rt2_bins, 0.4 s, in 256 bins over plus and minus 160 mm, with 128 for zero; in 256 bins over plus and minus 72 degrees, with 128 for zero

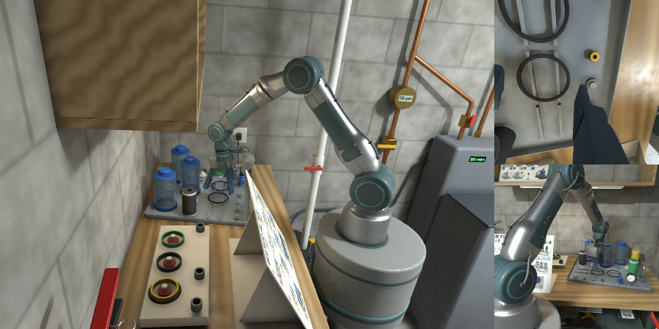R 542 -38 57, -19 -2 -98, -98 -9 19, 90. Base. Camera 51 1014 720, 34 -84 -42, -91 -40 7

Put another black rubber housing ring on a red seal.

0 129 129 122 128 128 128 0 128 128 128
